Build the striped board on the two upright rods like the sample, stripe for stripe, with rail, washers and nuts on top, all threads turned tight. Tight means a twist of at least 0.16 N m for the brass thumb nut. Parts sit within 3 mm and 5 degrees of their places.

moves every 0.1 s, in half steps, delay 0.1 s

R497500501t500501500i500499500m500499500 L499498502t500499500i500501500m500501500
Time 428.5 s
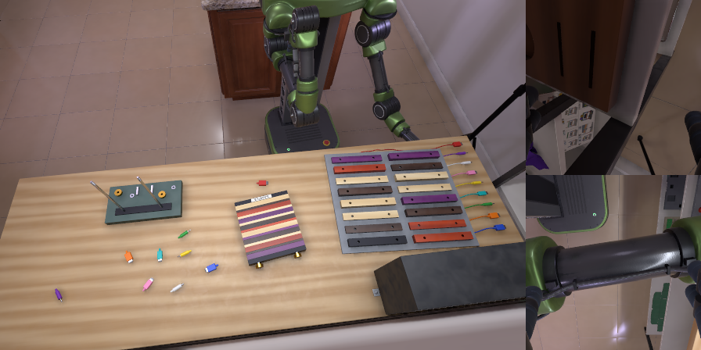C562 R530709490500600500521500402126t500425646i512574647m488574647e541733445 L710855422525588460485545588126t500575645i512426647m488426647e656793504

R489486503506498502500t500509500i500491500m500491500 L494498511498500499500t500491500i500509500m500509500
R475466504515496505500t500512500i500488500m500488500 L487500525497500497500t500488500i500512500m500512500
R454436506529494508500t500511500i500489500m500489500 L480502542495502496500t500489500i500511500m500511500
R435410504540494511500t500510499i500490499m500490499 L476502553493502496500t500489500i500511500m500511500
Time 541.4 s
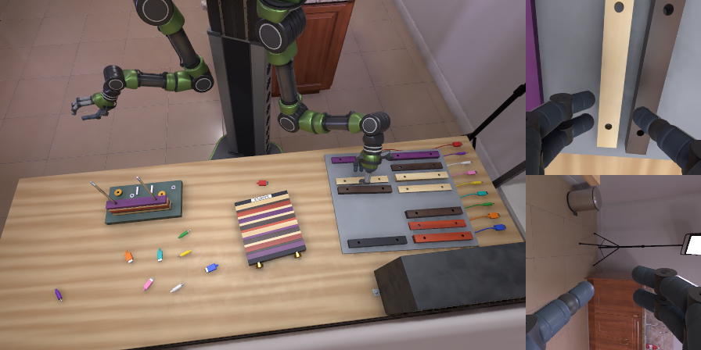C562 R308743449411526464476403490034t500474646i512525646m488525646e429739499 L593753384500600500506500400034t500526645i512475646m488475646e530739444

hold
L499498502
hold
L499502504
L499520508500498500500
L501540511
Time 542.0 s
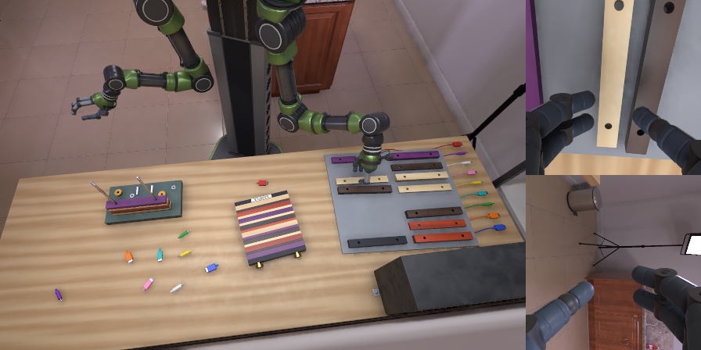C562 R308743449411526464476403490034t500474646i512525646m488525646e429739499 L593753384500600499506499400034t500526645i512475646m488475646e530739445

L501546509
L500542506
L499536504
L499532502
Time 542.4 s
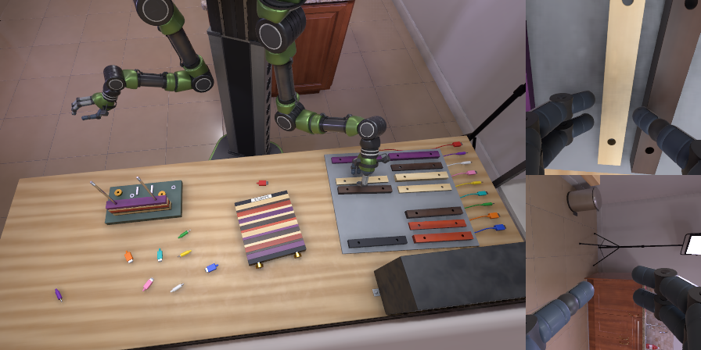C562 R308743449411526464476403490034t500474646i512525646m488525646e429739499 L593761386500600500507500400034t500526645i512475646m488475646e527740447

L499522502
hold
hold
L499498502
L500480500
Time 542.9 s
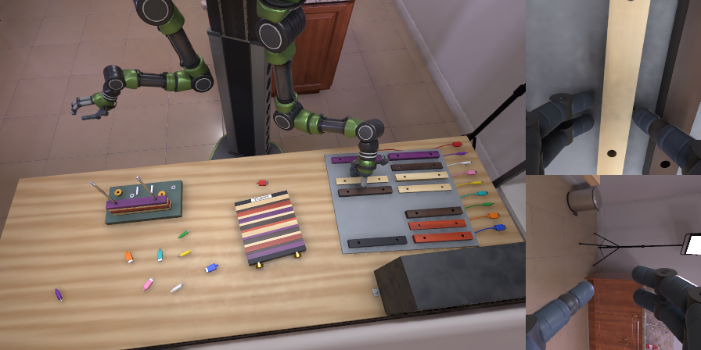C562 R308743450411526464476403490034t500474646i512525646m488525646e429739499 L593764386500600500507500400034t500526645i512475646m488476646e525740448

L500458500m500499501
L500442500
L497442501
L499458502
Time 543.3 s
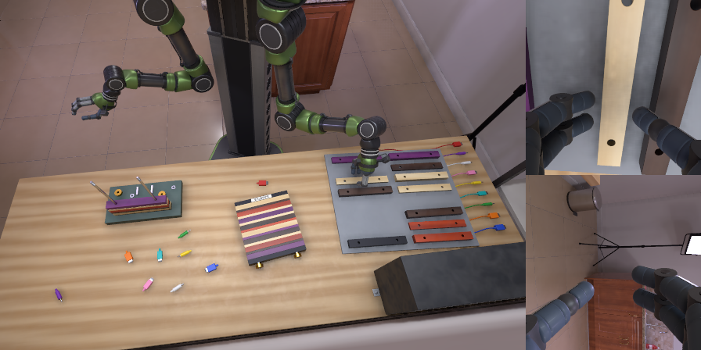C562 R308743449411526464476403490034t500474646i512525646m488525646e429739499 L593759385500600500507500400034t500526645i512475646m488475647e527740447

L499478502502500501500
L499492502
hold
hold
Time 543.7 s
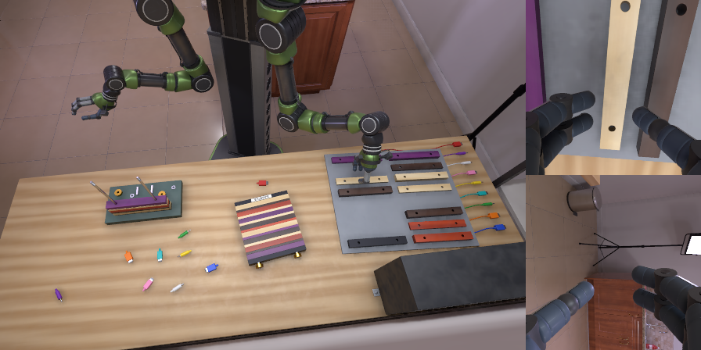C562 R308743449411526464476403490034t500474646i512525646m488525646e429739499 L593754385500600500507500400034t500526645i512475646m488474647e529739445

L499516497
L499534496498500499500
L499542496
L500540500
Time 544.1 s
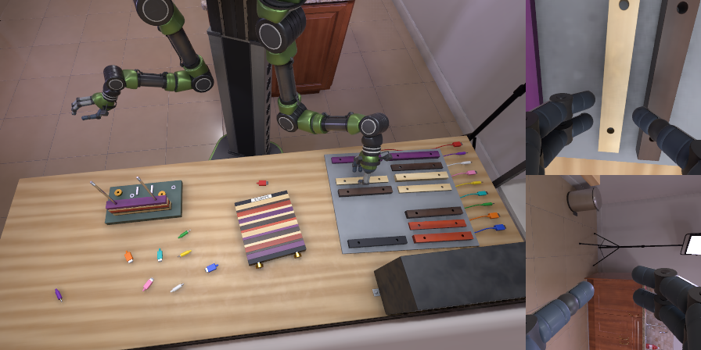C562 R308743449411526464476403490034t500474646i512525646m488525646e429739499 L593756385500600500507500400034t500526645i512475646m488474647e529740445

L500536500
L499534502
L499522502
L499512502
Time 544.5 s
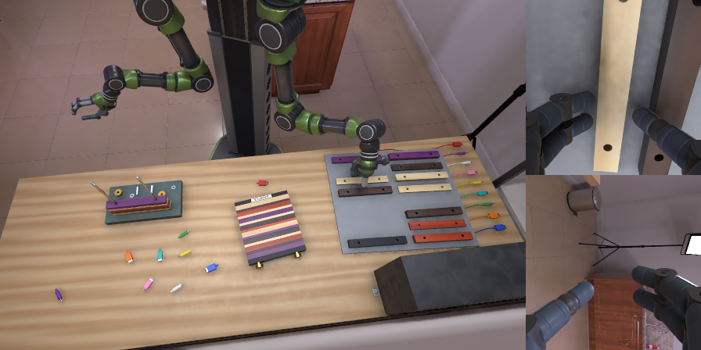C562 R308743449411526464476403490034t500474646i512525646m488525646e429739499 L593763384500600500507500400034t500526645i512475646m488474647e526740447

hold
hold
Lt500497501i500503501m500505500
Lt500496500i500504500
Lt500496500i500505500
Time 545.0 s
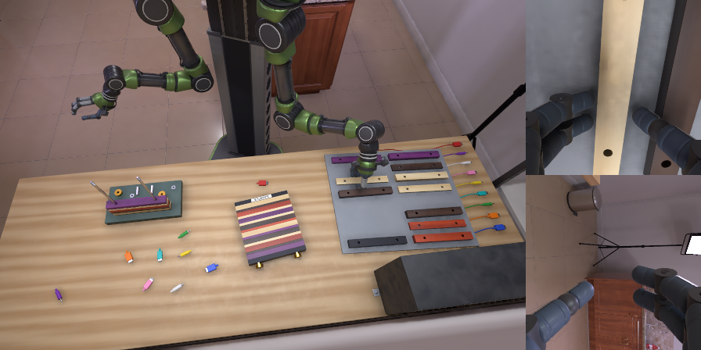C562 R308743450411526464476403490034t500474646i512525646m488525646e429739499 L593764385500600500507500400033t500526645i512476647m488475647e526740447

Lt500495500i500505500m500505500
Lt500495500i500505500m500505500
Lt500501500i500501500m500505500
Lt500494497i500505498m500505498
Lt500482492i500514495m500514495
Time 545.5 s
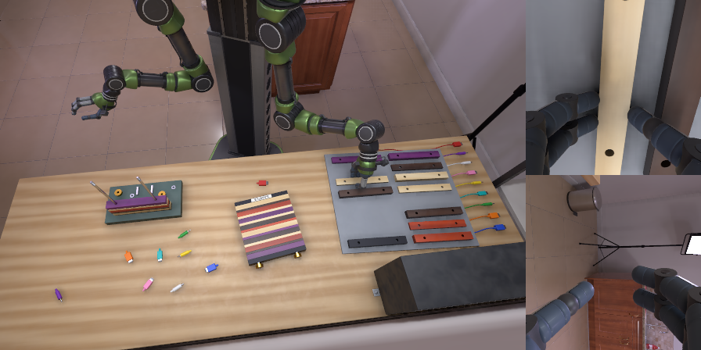C562 R308743450411526464476403490034t500474646i512525646m488525646e429739499 L593764385500600500507500400025t500522646i512479647m488480647e526740447

Lt500470486i500522491m500521491
Lt500469484i500524490m500524490
L499498502t500471486
L499478502t500474487i500525489m500525489
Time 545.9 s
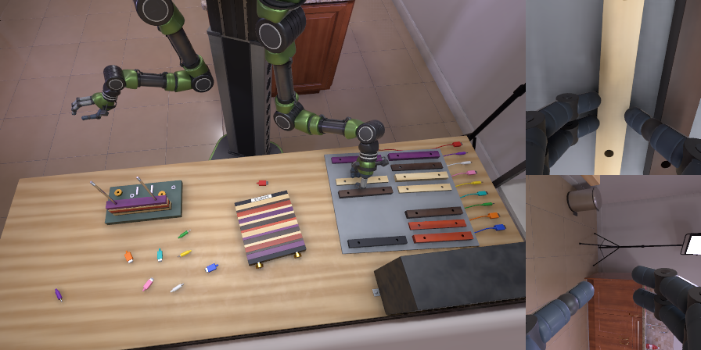C562 R308743450411526464476403490034t500474646i512525646m488525646e429739499 L593764384500600500507500400020t500517643i512480646m488481646e526740447

L497454497499502502500i500522491m500522491
L490426467489510509500t500474486i500519492m500519492
L479414432477520520500t500473485i500517494m500517494
L463414403466530527500
